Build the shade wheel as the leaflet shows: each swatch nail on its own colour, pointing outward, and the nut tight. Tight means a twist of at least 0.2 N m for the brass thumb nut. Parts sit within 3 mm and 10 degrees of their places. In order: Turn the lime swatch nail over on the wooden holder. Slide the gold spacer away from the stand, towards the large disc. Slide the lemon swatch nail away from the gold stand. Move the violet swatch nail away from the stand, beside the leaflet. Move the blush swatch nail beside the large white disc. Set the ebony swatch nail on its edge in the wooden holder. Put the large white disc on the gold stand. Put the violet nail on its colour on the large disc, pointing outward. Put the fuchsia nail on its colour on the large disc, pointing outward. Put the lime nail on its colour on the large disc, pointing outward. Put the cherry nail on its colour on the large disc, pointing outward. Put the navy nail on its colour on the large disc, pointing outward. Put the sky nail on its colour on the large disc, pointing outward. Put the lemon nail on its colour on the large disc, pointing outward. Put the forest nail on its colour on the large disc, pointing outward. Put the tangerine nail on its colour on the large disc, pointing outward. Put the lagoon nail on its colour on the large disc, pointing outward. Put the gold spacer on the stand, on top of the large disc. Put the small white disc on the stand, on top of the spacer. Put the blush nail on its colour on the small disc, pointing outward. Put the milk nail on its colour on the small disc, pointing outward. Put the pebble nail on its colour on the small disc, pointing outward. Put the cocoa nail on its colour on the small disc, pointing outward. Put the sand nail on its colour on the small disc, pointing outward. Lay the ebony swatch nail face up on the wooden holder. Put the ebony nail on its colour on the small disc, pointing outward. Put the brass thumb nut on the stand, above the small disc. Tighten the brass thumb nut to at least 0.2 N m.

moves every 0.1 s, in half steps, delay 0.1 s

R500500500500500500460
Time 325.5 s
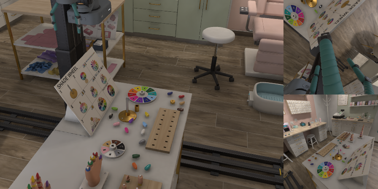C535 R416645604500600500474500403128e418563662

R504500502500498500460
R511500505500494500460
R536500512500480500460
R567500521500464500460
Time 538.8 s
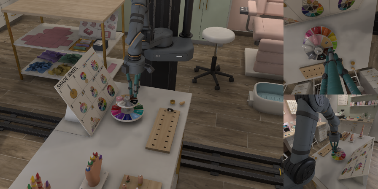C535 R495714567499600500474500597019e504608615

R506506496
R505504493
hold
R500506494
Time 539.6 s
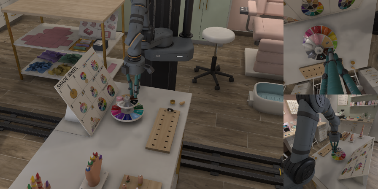C535 R496715566501600501474499596019e503609614

R499502497
R499504497
hold
R500504500
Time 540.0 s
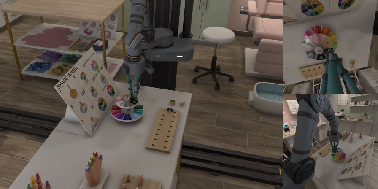C535 R496715566500600500474500597019e503609614

hold
R500504500
hold
R500504500
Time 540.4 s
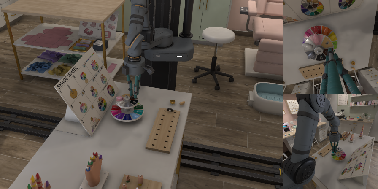C535 R496716566500600500474500596019e503609614

R500506500
hold
R500508500500500500500
hold
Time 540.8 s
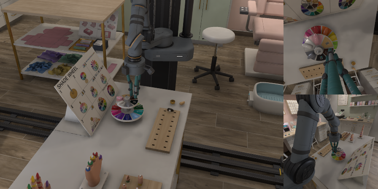C535 R496716566500600499474500597019e504609614

R498506499500500500500
R498504499499500502500
hold
R500500500500500500500
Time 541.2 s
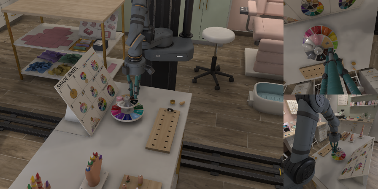C535 R496716566498600498474501597019e504608615

hold
hold
hold
hold
R498502499500500500510
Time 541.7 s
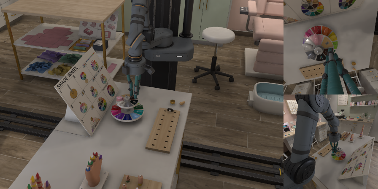C535 R496716566499600499474501597019e504608615

R500500500
hold
hold
hold
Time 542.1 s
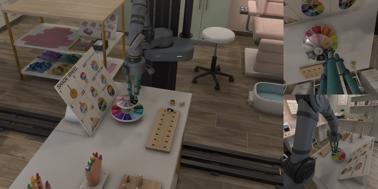C535 R496716566499600499474501597029e504608615

R500496500
R500490500
R510484502
R525480508500502500503
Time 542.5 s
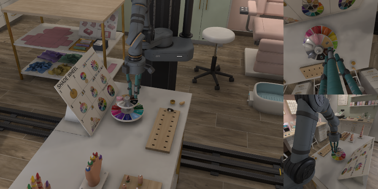C535 R496714566499600498474501597029e504608616

R554484515500506500500
R585492524500510500500
R608498531503510499500
R618500535503512499500
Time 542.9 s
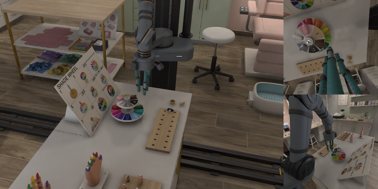C535 R513712571499600499480501598032e513604620

R619504535503512499500
R621512536501512498500
R622534534501512498500
R622562534501512498500
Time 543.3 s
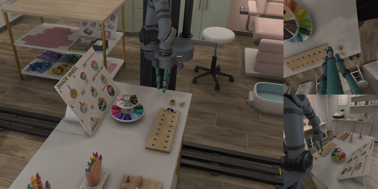C535 R539715579499600499489501599032e526603622

R614580533503512499500
R601582528501512498500
R573570521
R542552513499504497500
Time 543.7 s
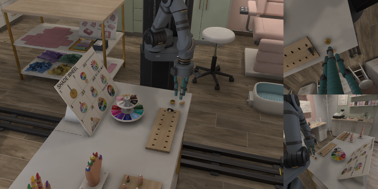C535 R561732585499600500496500600032e545608612

R517528505
R504510502
R500502500501500498500e491504501
hold
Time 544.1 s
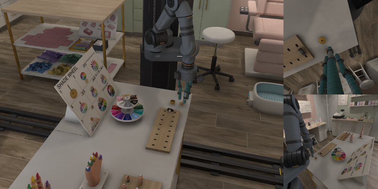C535 R563735586500600500497500600032e547610610

hold
hold
hold
hold
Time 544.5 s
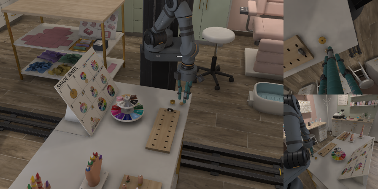C535 R563736585500600500497500600032e547611610

R499500497
hold
hold
R500502500
R500508500
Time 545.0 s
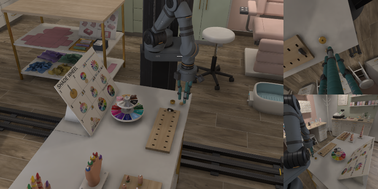C535 R563736585500600500497500600032e547611609

R500518500500498500500
R500522500
R499522502500498500468
R500514500
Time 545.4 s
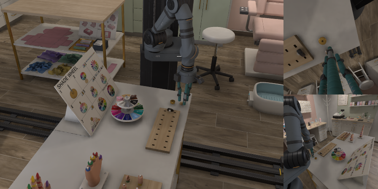C535 R563739585500600500496500600032e548613607

hold
hold
R500500500
hold
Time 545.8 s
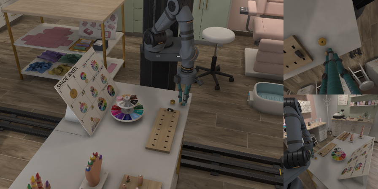C535 R563741585500600500496500600020e549614606

hold
R494484500500498500500
R482462497500492500500
R456434491500480500500
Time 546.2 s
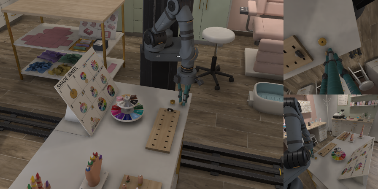C535 R562738585500600500494500600019e546611609

R430412487500468500500
R402402482500456500500
R383404479502448501500
R373420477502444501500
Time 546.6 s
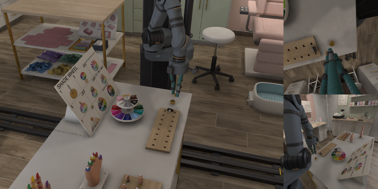C535 R545719582501600499468501595019e526603622

R373444477501442503500
R372472474501442503500
R372492474501442503500
R372500474501442503500
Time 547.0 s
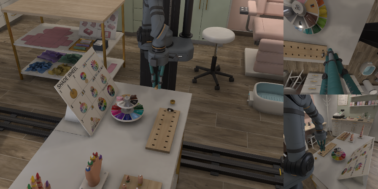C535 R518709577501600500432501573019e512603625

R373500477499442502500
R383500479500446500500
R395504481499452502500
R424510484499466502500
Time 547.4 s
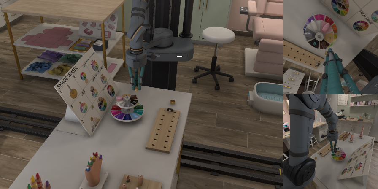C535 R492709572501600501408501540019e500607621

R454516490497478501500
R480518496
R494516498499496502500
R501510498
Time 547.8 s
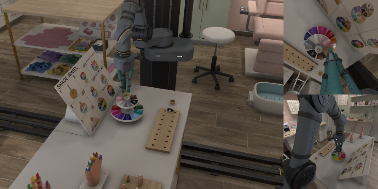C535 R483713570500600500404500527019e496609619

hold
hold
hold
R502500501500504500500
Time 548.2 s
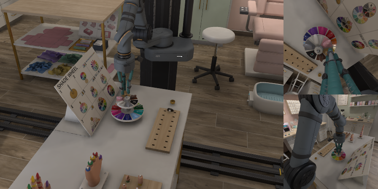C535 R483713570500600500403500526019e496609619

R506504500500512500500
R506506500500514500500
R504508500
R500510500
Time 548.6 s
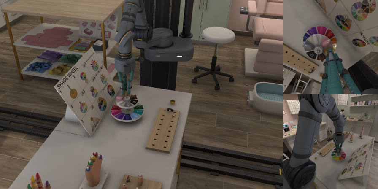C535 R484714570500600500406500533019e497609618

R498512499500498500500
R496512498498492499500
R494510498498488499500
R496506500500488500500
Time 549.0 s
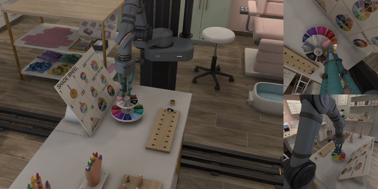C535 R484717570500600500404500530019e496610617

hold
R498502499
hold
hold
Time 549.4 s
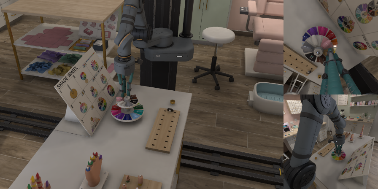C535 R483717570500600500403500526019e496610617

R500502500
R500502500500500500510
hold
hold
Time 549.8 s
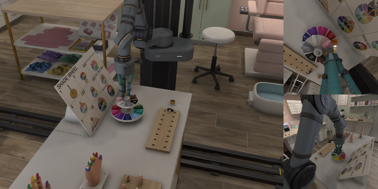C535 R483717570500600500403500526025e496610617

hold
R500496500
R500484500
R504468500500502500500
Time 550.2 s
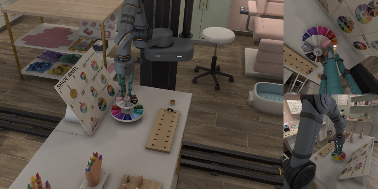C535 R483716570500600500403500526029e496609618

R515452500497504501500
R541452499495508502522
R580464500490518503500e538476539
R610484499484526502500e548478541
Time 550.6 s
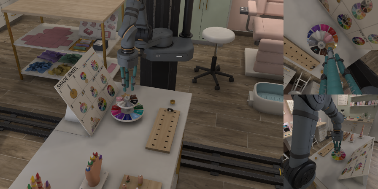C535 R496706570498600493406500535037e502605625

R627504502482528501500
R629528501481528499500
R615552499484526498500
R600568499484524498500
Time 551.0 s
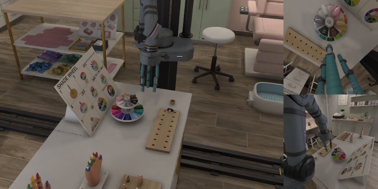C535 R519712570495598482414505551051e514602628

R584566500486520497500
R571556501489516495500
R562550501491514496500
R558548502490514498500
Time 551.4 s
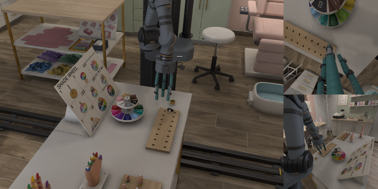C535 R535724570494596474421511561051e527604620

R551548501493512497500
R540546501493510497500
R523532501
R509514499
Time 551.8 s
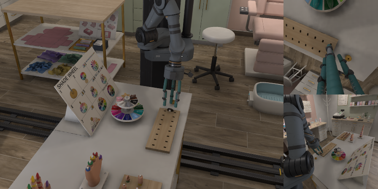C535 R544734570493595470425515565051e534611615

R501502498499502497500
hold
hold
R498502499
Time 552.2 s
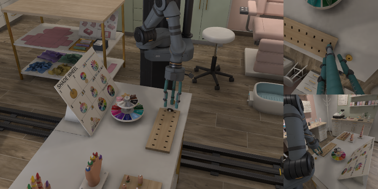C535 R544734570493595470426516565051e534612616

R498512499
R498520499
R500522500
R500522500500500500460
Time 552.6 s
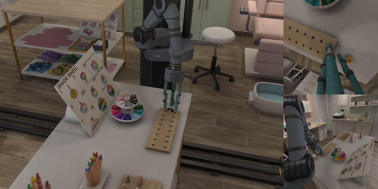C535 R544738570493595470426516566051e534615614

R500514500500500500460
R500506500500500500460
R500500500500500500460
R500500500500500500460
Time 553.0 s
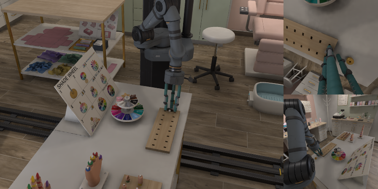C535 R544739570493595470426516566041e534616614

R500500500500500500490
R500500500500500500490
R500500500500500500490
hold
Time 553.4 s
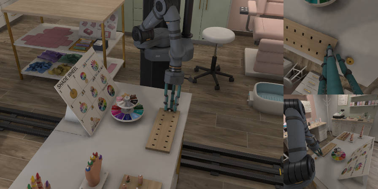C535 R544739570493595470426516566039e534616614

hold
R499490497501496503500
R500480496501492507500
R498470488503482520500
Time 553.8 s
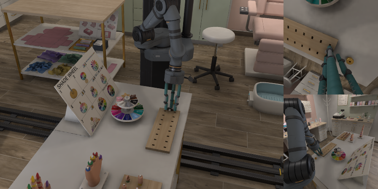C535 R544737569492595470424514563039e535614614

R495466481504470534500
R495476476508458544500
R494486472513450553500
R493494469515448558500
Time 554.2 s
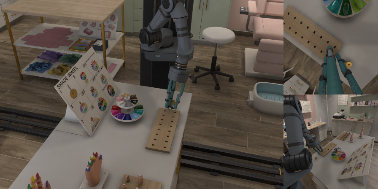C535 R543732565473592471409486538039e546613609

R494496467519448560500
R494496467524450559500
R494496467526452558500
R494496467531452558500
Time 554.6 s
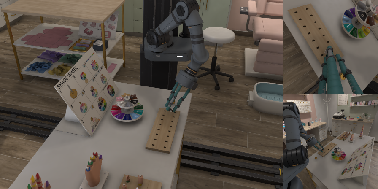C535 R541731558447580472417445498039e563620601

R494496467533456557500
R494496467538458556500
R494498467539462557500
R494496467544464557500
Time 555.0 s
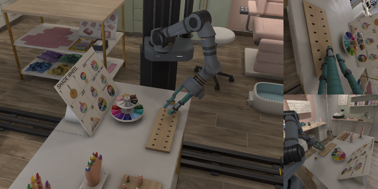C535 R540731551427562473451424458039e577633593

R496496468547468556500
R496496468548472556500
R495498470549474554500
R498508473546480547500
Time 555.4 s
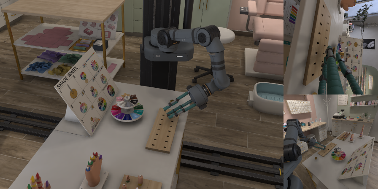C535 R539730545412539475492435424039e587650587

R498516478536486538500
R497520486523492524500
R499518493512494513500
R499510497
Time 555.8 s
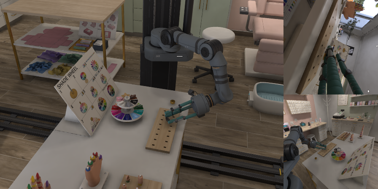C535 R538734542407526476509451413039e590663585

hold
hold
hold
R500502500
R500504500
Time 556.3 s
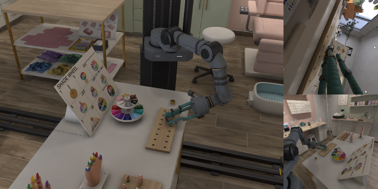C535 R538734542407526475510452413039e591664585

R500506500
hold
R500504500
R500506500
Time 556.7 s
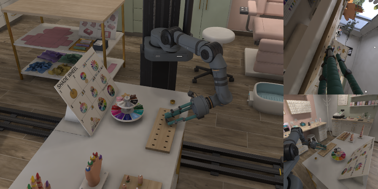C535 R538735542407526475510452413039e591665585

R500506500
R500504500
R500504500
R500506500
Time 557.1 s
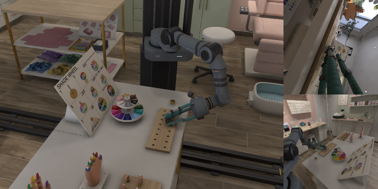C535 R538736542407526475510452413039e591666584

R500500500
hold
hold
hold
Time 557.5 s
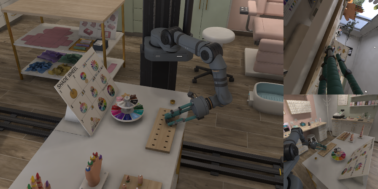C535 R538736542407526475510452413039e591666584

hold
hold
R501500498500500500513
hold
hold
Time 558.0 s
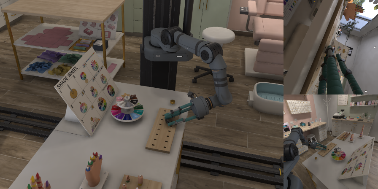C535 R538736542407526475510452413046e591666584

hold
R502500501
R507498503
R514494503
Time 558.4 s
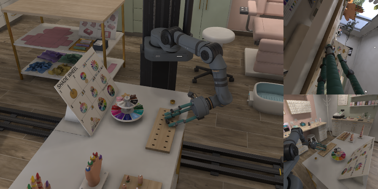C535 R539736542407526475510452413052e591666585

R510486502499500497500
R502478501495502491500
R495470502488506482500
R496470500482510471479
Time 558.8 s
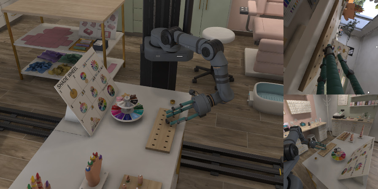C535 R540731542408531475505447415052e590658586

R496482500476516462500
R494494500472520456500
R493500501473522455500
R493502501475524455500
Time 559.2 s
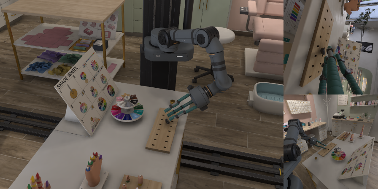C535 R539729542418553478477435428031e581642587

R495504502477526456500
R496506500477528456500
R496504500479532455500
R496502500483534456500
